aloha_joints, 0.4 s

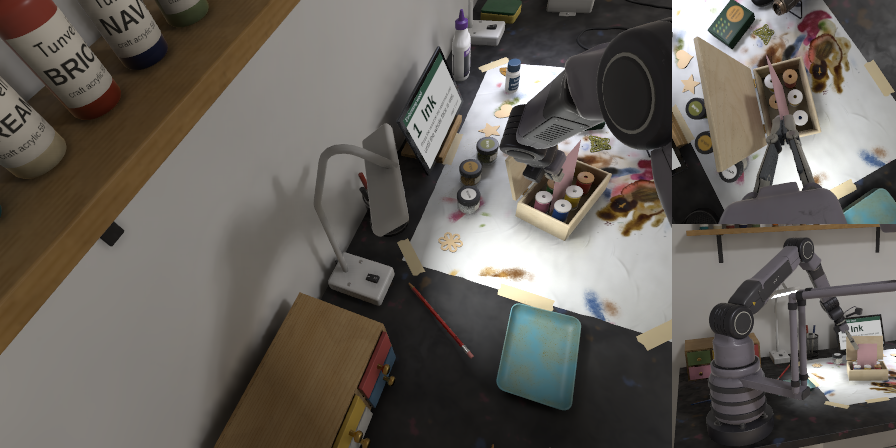R joints 9 57 89 -57 31 -78, 529 -175 126, 17 -47 -86, -89 -45 7, 0. Camera 140 203 736, 61 0 -79, -31 -92 -23
[0.162, 0.992, 1.549, -0.997, 0.550, -1.365, 0.00]

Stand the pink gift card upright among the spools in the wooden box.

[0.160, 0.997, 1.544, -1.002, 0.558, -1.362, 0.15]
